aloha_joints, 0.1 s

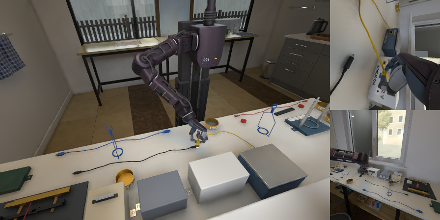R joints 80 62 -123 107 -12 -26 46, 508 -242 84, 57 -30 -76, 47 88 0, 5, tips 14 26 90, 15 50 91, 5 37 53, -8 36 47, -18 35 43. Torso joints 731. Base. Camera 925 -493 616, -79 19 -58, 26 97 -4
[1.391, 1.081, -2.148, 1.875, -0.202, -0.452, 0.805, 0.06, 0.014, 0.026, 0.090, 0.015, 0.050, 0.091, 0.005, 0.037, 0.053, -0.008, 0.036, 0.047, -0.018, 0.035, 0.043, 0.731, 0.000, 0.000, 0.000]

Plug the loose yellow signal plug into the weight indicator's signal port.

[1.428, 1.036, -2.156, 1.800, -0.245, -0.220, 0.758, 0.00, 0.015, 0.037, 0.086, 0.017, 0.040, 0.086, 0.005, 0.037, 0.053, -0.009, 0.035, 0.047, -0.018, 0.034, 0.043, 0.730, 0.000, 0.000, 0.000]
